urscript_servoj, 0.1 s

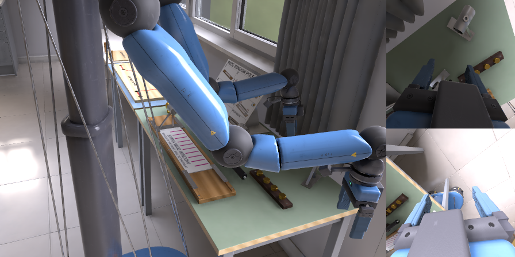R joints -3 31 71 0 -102 2, 618 -192 205, 0 0 -100, 0 -100 0, 94. L joints 16 17 86 10 -93 -31, 569 319 171, 21 -12 -97, -28 -96 5, 70. Torso joints 763. Base. Camera 255 -866 781, -6 88 -46, 100 9 4
servoj([-0.0437, 0.5468, 1.2378, -0.0007, -1.7844, 0.0435]) # right
rq_move(0) # right
servoj([0.2840, 0.3023, 1.4987, 0.1696, -1.6305, -0.5409]) # left
rq_move(66) # left
set_torso([0.763])
set_base([0.000, 0.000, 0.0000])

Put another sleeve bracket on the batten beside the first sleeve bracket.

servoj([0.2216, 0.4315, 1.2797, 0.1845, -1.5312, -0.6984]) # left
set_base([0.000, 0.000, -0.0005])
